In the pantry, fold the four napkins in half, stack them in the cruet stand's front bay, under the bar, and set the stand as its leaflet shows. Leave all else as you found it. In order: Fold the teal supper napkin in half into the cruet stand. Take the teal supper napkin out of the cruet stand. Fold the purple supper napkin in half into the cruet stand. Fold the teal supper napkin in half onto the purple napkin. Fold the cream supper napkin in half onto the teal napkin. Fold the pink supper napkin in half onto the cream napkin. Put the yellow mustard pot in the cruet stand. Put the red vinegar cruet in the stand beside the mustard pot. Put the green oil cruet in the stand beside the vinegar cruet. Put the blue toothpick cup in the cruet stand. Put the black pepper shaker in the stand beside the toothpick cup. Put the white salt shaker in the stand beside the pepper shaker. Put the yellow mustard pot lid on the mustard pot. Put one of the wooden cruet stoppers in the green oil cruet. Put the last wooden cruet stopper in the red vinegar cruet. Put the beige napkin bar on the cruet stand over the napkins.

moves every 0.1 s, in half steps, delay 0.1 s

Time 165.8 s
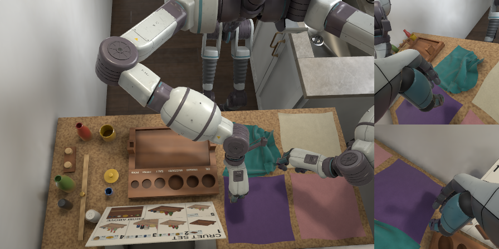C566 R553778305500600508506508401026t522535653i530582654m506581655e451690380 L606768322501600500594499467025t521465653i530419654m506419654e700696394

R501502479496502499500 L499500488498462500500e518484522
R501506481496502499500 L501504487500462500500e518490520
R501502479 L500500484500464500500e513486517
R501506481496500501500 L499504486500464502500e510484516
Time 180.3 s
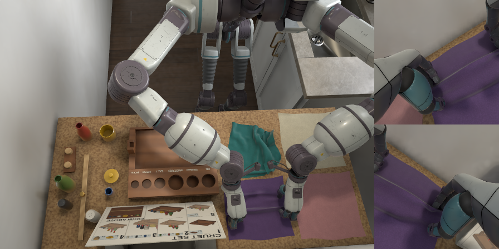C566 R555801287500600499511499401041t521525653i530580654m506592654e458707372 L604802294500600500489500599034t521469652i530416653m506413654e687700382

Rt501513497i500494498m500495499 Lt501490498i500504499m500504499
Rt501510498i500495499m500495499 Lt501493499i500504500m500505500
Li500504500
Rt500506499m500497500 Lt500496500i500504500m500504500
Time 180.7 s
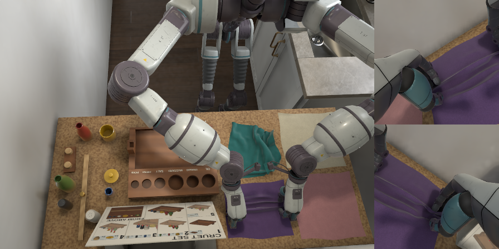C566 R555801287500600499511499401020t522538651i530572652m506586653e458708372 L604802293500600500489500599019t522458651i530420653m506417653e686700382

Ri500498500m500497500 Li500504500m500504500
Rt500502500i500499501m500499501 Lt499500500i500503500
Rt500499501i500501501 Lt499503501i500502500
Rt500497501m500500501 Lt499504501i500501500
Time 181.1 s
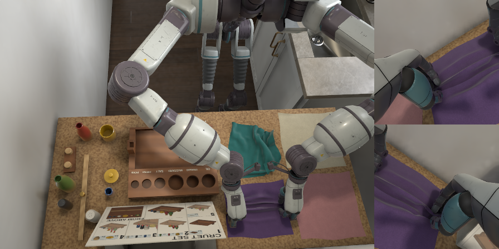C566 R555801287500600499511499401015t522541651i530569653m506583653e458708372 L604802293500600499488501599015t522456651i530421654m506421653e687700382

Rt500497501i500502501 Lt500504501
Rt500496501 Lt500504501i500500501
Lm500500501
Lt500503501
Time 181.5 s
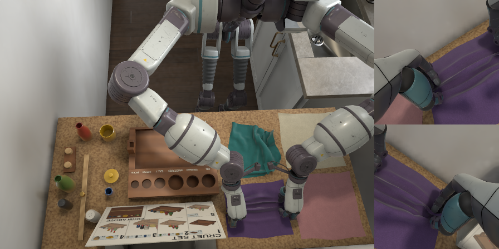C566 R555801287500600498511498401016t522540651i530570653m506583654e458708372 L604802293500600499488501599020t522461652i530420654m506421654e687700382

Rt499496502i500502501
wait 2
Ri500500501m500499500
Rt500499500i500498500m500498500 L500510502t500498500i500502500m500501500
Rt500504499i500495499m500496500 Lt500494499i500504499m500503499
R500506500t500508498i500493498m500495499 L500508502t501490498i500507498m500504499
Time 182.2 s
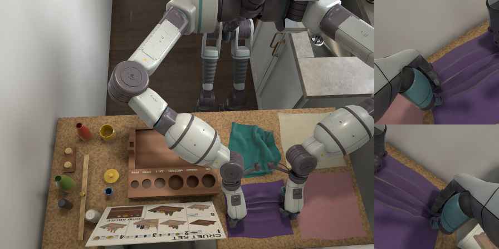C566 R555801287500600498511498401016t522540652i530571654m506581654e458708372 L604802293500600499488501599019t522461652i530421655m506422654e687700382

Rt500509498 Lm500504499
Ri500494498m500497499 Li500507498
Rt501505499 Lt500497499m500502500
Ri499495499m500498500
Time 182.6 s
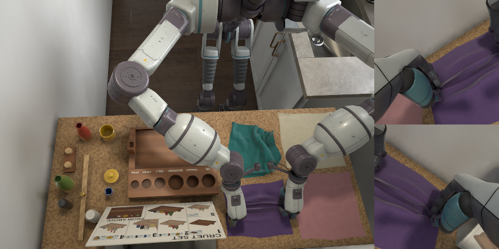C566 R555801287500600498511498401005t522546651i530566653m506577653e458708372 L604802293500600500488500599006t523452651i530426653m506426653e687700382

L500506502t500498500i500503500
Rt500504499m500498500 Lm500502500
R498506500t501505499i500494498m500498500 Lt500498500i500502500
Rt501506499 L500508502t500498499i500503499m500503499
Ri500494498 Lt500497499
